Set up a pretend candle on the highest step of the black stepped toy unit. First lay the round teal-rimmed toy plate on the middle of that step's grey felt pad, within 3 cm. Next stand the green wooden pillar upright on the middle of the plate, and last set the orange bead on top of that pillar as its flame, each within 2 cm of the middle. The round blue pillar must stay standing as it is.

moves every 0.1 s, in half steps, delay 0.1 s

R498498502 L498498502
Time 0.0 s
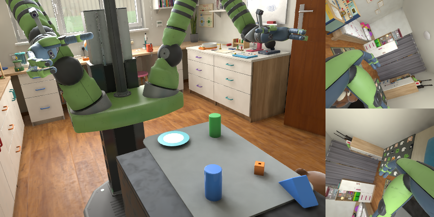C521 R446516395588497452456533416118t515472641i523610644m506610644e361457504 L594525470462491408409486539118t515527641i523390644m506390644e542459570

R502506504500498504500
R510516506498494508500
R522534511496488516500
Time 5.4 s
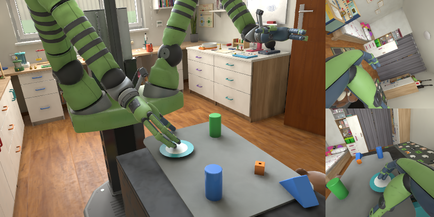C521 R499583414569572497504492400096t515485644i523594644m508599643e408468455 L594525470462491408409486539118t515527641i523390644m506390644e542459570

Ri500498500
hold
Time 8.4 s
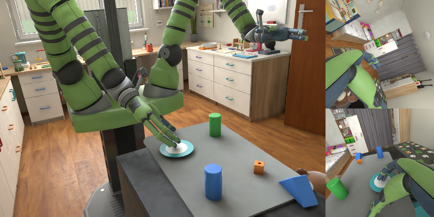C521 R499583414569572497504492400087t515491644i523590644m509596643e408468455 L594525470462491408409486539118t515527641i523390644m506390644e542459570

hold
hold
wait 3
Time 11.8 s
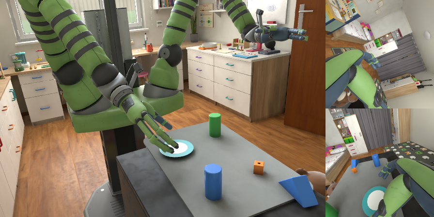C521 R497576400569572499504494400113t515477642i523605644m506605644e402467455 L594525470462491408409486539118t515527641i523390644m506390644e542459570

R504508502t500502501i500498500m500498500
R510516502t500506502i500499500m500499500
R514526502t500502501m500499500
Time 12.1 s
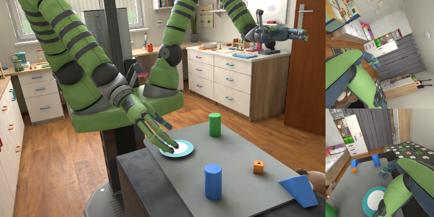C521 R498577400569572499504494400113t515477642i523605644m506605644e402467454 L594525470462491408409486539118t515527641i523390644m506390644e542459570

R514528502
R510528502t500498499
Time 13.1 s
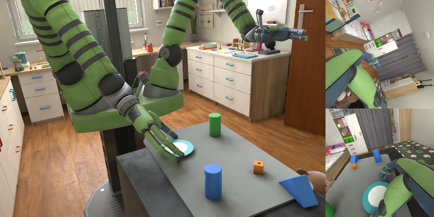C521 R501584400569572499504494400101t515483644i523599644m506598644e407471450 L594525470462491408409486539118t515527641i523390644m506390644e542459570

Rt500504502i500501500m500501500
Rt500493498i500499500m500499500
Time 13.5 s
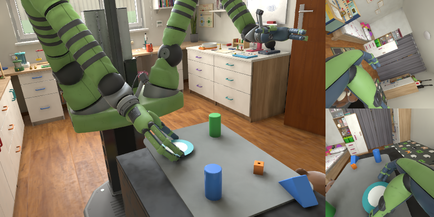C521 R501584400569572499504494400096t515483645i523594644m506594644e407471450 L594525470462491408409486539118t515527641i523390644m506390644e542459570

Rt500506500i500495500m500497500
Rt500501501i500499500m500498500
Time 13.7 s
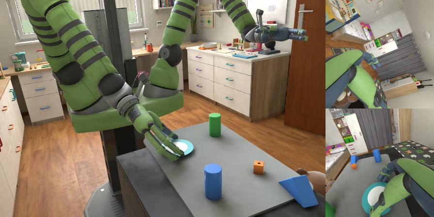C521 R501584400569572499504494400091t515485644i523591644m506592644e407471450 L594525470462491408409486539118t515527641i523390644m506390644e542459570

Rt500502501m500499500
Rt500505502i500499500
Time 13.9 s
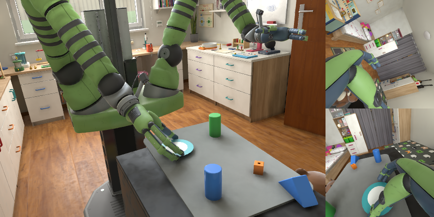C521 R501584400569572499504494400090t515486644i523590644m506591644e407471450 L594525470462491408409486539118t515527641i523390644m506390644e542459570

Rt500505501i500499500
Rt500504500m500498500
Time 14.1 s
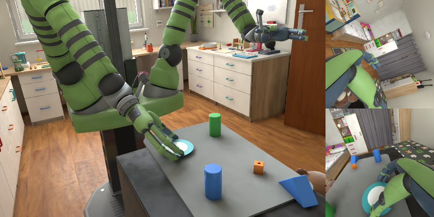C521 R501584400569572499504494400089t515487645i523590644m506592644e407471450 L594525470462491408409486539118t515527641i523390644m506390644e542459570

hold
Ri500499500
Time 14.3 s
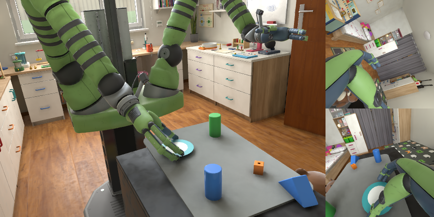C521 R501584400569572499504494400088t515488644i523589644m506592644e407471450 L594525470462491408409486539118t515527641i523390644m506390644e542459570

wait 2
R510498496
R524498487
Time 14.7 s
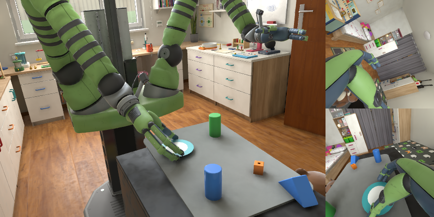C521 R501584400569572499504494400087t515488644i523589644m506592644e407471450 L594525470462491408409486539118t515527641i523390644m506390644e542459570

R541498479
R551498472
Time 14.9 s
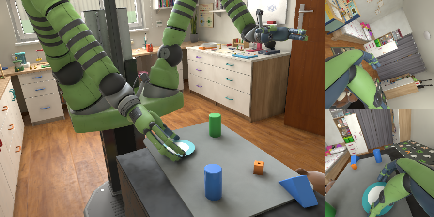C521 R502584399569572499504494400087t515488644i523589644m506592644e408472449 L594525470462491408409486539118t515527641i523390644m506390644e542459570

R557498468
R561498468
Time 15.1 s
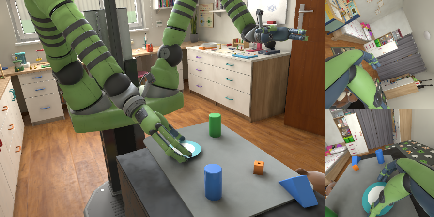C521 R507584397569572499504494400087t515488644i523589644m506592644e411473448 L594525470462491408409486539118t515527641i523390644m506390644e542459570

R561498468
R559498468
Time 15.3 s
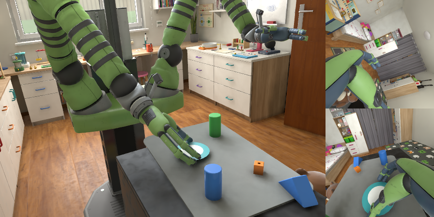C521 R512584394569572499504494400087t515488644i523589644m506592644e415475447 L594525470462491408409486539118t515527641i523390644m506390644e542459570

R549498473
R537500479
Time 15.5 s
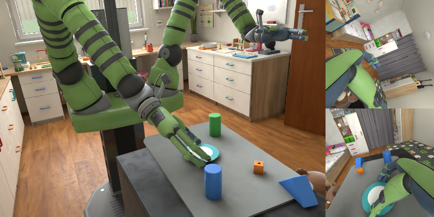C521 R517583391569572499504494400087t515488644i523589644m506592644e419476447 L594525470462491408409486539118t515527641i523390644m506390644e542459570

R522498489t499503500m500497499
hold
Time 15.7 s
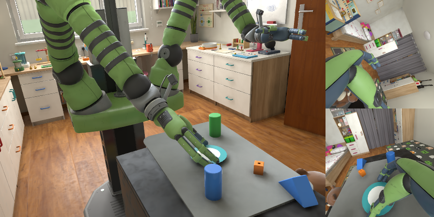C521 R521584389569572499504494400087t515488644i523589644m506592644e422478446 L594525470462491408409486539118t515527641i523390644m506390644e542459570

hold
Rt500504501
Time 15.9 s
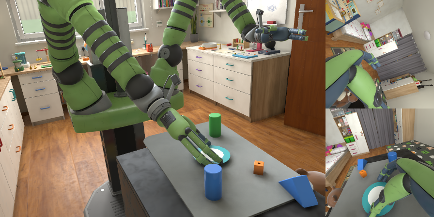C521 R522584388569572499504494400087t515488643i523589644m506591643e423478446 L594525470462491408409486539118t515527641i523390644m506390644e542459570

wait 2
Rt500502501m500498500
Rt500499500m500499500
Ri500501500m500501500
Rt500499503i500502500m500502500
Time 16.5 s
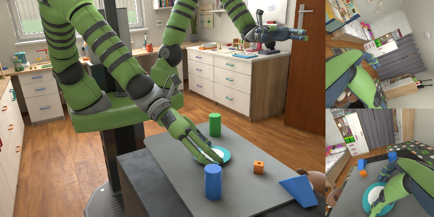C521 R523584388569572499504494400088t515487643i523589644m506592643e423478446 L594525470462491408409486539118t515527641i523390644m506390644e542459570

Rt499495500i500503500m500503500
Rt500497500i500504500m500503500
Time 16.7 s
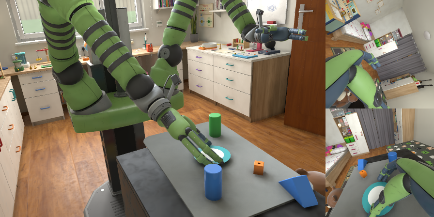C521 R523584388569572499504494400089t515487645i523590644m506593643e423478446 L594525470462491408409486539118t515527641i523390644m506390644e542459570

R498498500t500495498i500509500m500506500
Rt500498500
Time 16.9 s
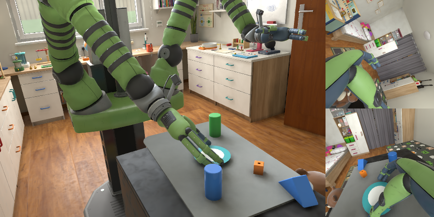C521 R523584388569572499504494400095t515484643i523593644m506595643e424478446 L594525470462491408409486539118t515527641i523390644m506390644e542459570

Rt500499500
Rt500498499
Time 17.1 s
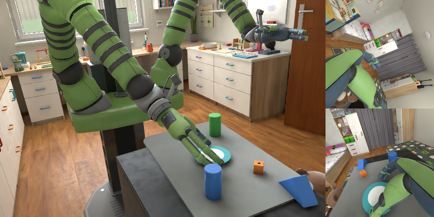C521 R523584388569572499504494400101t515482644i523599644m506599643e424478446 L594525470462491408409486539118t515527641i523390644m506390644e542459570

Rt500499499
hold
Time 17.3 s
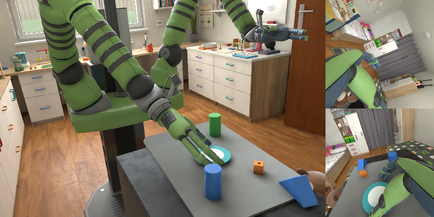C521 R523584388569572499504494400101t515483644i523599644m506599643e424478446 L594525470462491408409486539118t515527641i523390644m506390644e542459570

R498490502t500500499
R498476502
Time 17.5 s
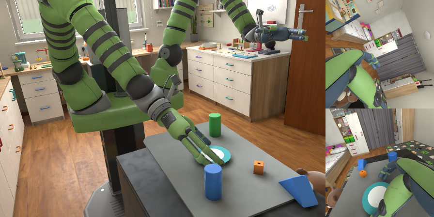C521 R523584388569572499504494400102t515482643i523599644m506599643e424478446 L594525470462491408409486539118t515527641i523390644m506390644e542459570

R495464520498500500500t500505502i500496499m500494500
R490458550492500500500t500512501i500490500m500489501
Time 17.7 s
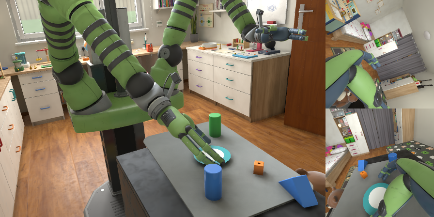C521 R523582388569572498504494400101t515483643i523599644m506599643e423478447 L594525470462491408409486539118t515527641i523390644m506390644e542459570

R485460585486500498500t500510500i500489499m500488500
R479464609482500499500i500488500m500488500
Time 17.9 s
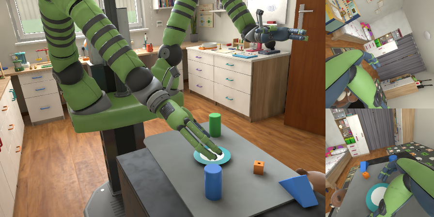C521 R522578393569572497504492400086t515490644i523592644m506591644e422475450 L594525470462491408409486539118t515527641i523390644m506390644e542459570

R477470617480500499500t500505500i500488500m500489500
R479476615480500499500i500495500m500495500
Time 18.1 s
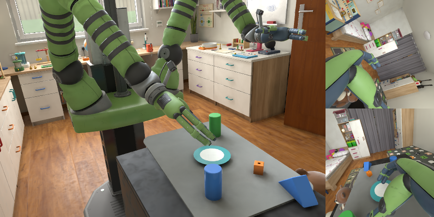C521 R520575402570571493504486401080t515490647i523585643m506584644e421471455 L594525470462491408409486539118t515527641i523390644m506390644e542459570

R483482595484500498500t500508499i500495500m500496500
R488486570488500498500
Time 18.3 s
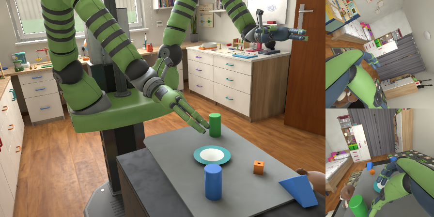C521 R519573412570570488504480402069t515496644i523581644m506580644e421468459 L594525470462491408409486539118t515527641i523390644m506390644e542459570

R491490544t500505501
R495494524t500502501
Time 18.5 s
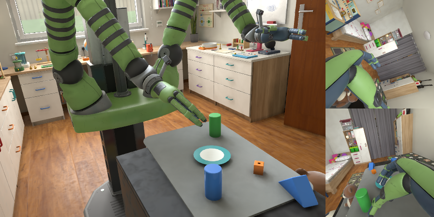C521 R518572417570570486504477403065t515499645i523579644m506579644e421466463 L594525470462491408409486539118t515527641i523390644m506390644e542459570

Rt500508502i500495500m500497500
Rt500501500i500499500m500499500
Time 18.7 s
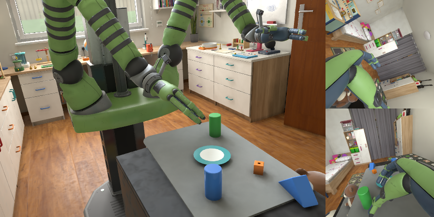C521 R518572419570570485504476403062t515501645i523578644m506578644e421465464 L594525470462491408409486539118t515527641i523390644m506390644e542459570

Rt500505501i500497500m500498500
Rt500499499i500503500m500502500
hold
R510504502
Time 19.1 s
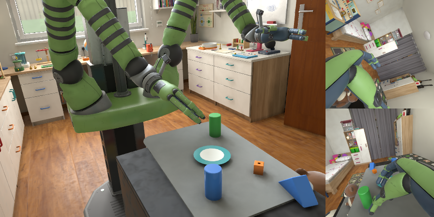C521 R518572419570570486504476403056t515505646i523576644m506577644e421465464 L594525470462491408409486539118t515527641i523390644m506390644e542459570

R522512501
R538520503
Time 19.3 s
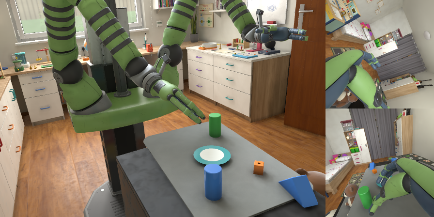C521 R518572419570570486504476403059t515504645i523578644m506578644e421465464 L594525470462491408409486539118t515527641i523390644m506390644e542459570

R546524503
R544524503
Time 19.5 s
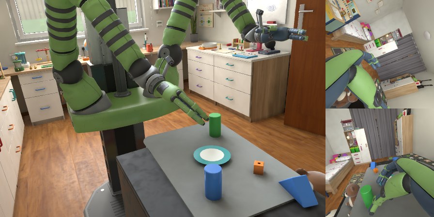C521 R521573419570570486504476403059t515504645i523578644m506579644e425467463 L594525470462491408409486539118t515527641i523390644m506390644e542459570

R538520503e546520499
R530516501
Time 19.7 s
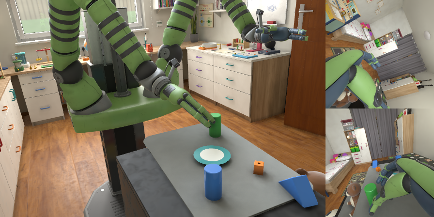C521 R526576419570570486504476403059t515504645i523578644m506579644e429469462 L594525470462491408409486539118t515527641i523390644m506390644e542459570

R526512501
R516508502
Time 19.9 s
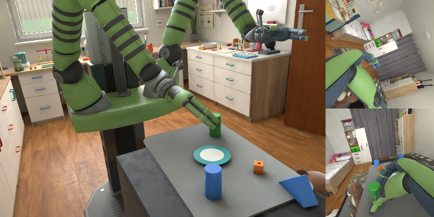C521 R529577419570570486504476403059t515504645i523578644m506579644e432470462 L594525470462491408409486539118t515527641i523390644m506390644e542459570

hold
hold
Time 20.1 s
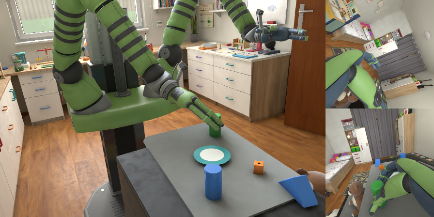C521 R531578419570570486504476403059t515504645i523578644m506579644e434471462 L594525470462491408409486539118t515527641i523390644m506390644e542459570

Rt500503500i500498500m500497500
Rt500505501i500495500m500495500
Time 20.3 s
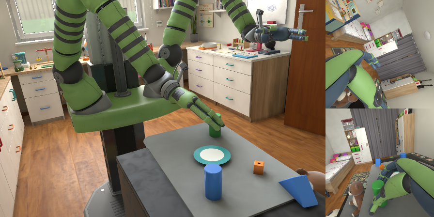C521 R531579419570570486504476403059t515504645i523578644m506579644e435471462 L594525470462491408409486539118t515527641i523390644m506390644e542459570

Rt500505501m500495500
Rt500505500i500495500m500495500
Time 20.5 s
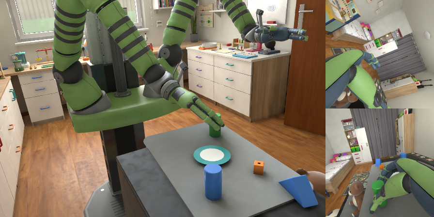C521 R531579419570570486504476403052t515507646i523575644m506575644e435471462 L594525470462491408409486539118t515527641i523390644m506390644e542459570

Rt500504500i500495500m500495500
Rt500504500m500495500
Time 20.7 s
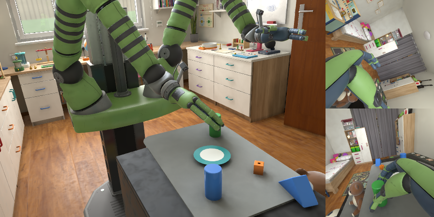C521 R531579419570570486504476403047t515510646i523572644m506572644e435471462 L594525470462491408409486539118t515527641i523390644m506390644e542459570

Rt500505500i500495500m500495500
Rt500505500i500496500m500495500
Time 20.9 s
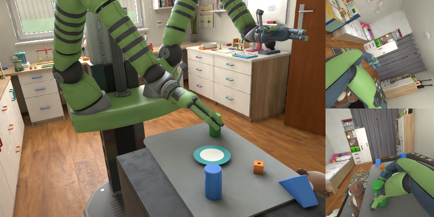C521 R531579419570570486504476403042t515513646i523569644m506569644e435471462 L594525470462491408409486539118t515527641i523390644m506390644e542459570

Rt500499500i500495500m500500499
Rt500502500i500499499m500498499
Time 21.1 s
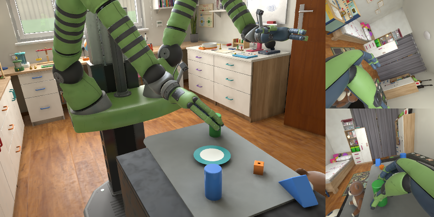C521 R531579419570570486504476403038t515515646i523568644m506568644e435471462 L594525470462491408409486539118t515527641i523390644m506390644e542459570

Rt500506501i500497499m500497499
Rt500512501i500496498m500496499
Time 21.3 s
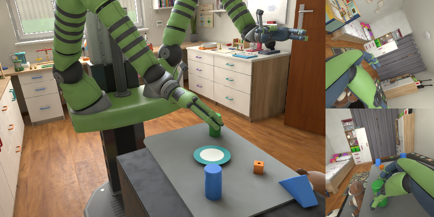C521 R531579419570570486504476403039t515514646i523567644m506568644e435471462 L594525470462491408409486539118t515527641i523390644m506390644e542459570

Rt500510501
R496486500i499494498m500495498
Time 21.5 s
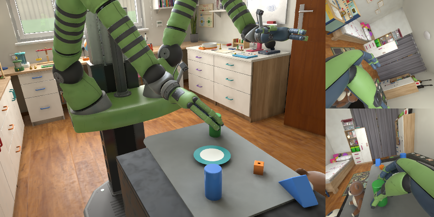C521 R531579419570570486504476403035t515518647i523568643m506569644e435471462 L594525470462491408409486539118t515527641i523390644m506390644e542459570

R496474500m500494498
R498464500
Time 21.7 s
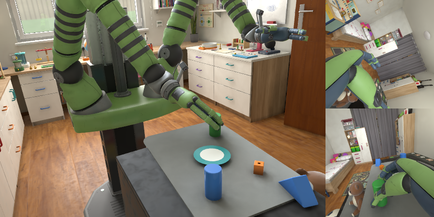C521 R531578419570570486504476403035t515518647i523568643m506568644e435471462 L594525470462491408409486539118t515527641i523390644m506390644e542459570

R498464502
R498474502
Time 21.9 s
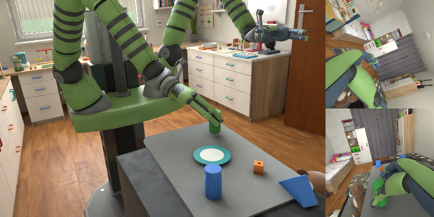C521 R531575419570570486504476403035t515518647i523568643m506568644e433470463 L594525470462491408409486539118t515527641i523390644m506390644e542459570

hold
hold
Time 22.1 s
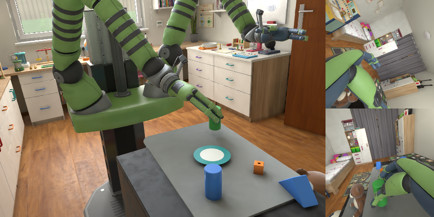C521 R531573420570570486504476403035t515518647i523568643m506568644e431469465 L594525470462491408409486539118t515527641i523390644m506390644e542459570

R498496500
hold
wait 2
